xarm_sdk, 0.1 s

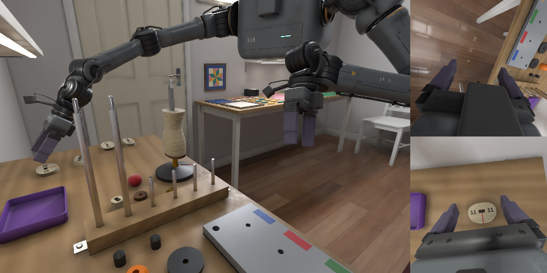R 757 -371 66, 61 -7 -79, -12 -99 0, 92. L 329 224 123, 31 18 -93, 95 -10 30, 94. Base. Camera 854 387 297, -70 -64 -31, -67 74 -2
right.set_servo_cartesian([757.1, -371.4, 65.7, -179.7, -37.7, -7.1])
right.set_gripper_position(836)
left.set_servo_cartesian([329.1, 223.6, 122.5, 162.3, -11.5, 87.5])
left.set_gripper_position(850)
base.move(0.0, 0.0, 0.0)

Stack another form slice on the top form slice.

right.set_servo_cartesian([757.0, -371.7, 63.8, -179.7, -37.8, -7.1])
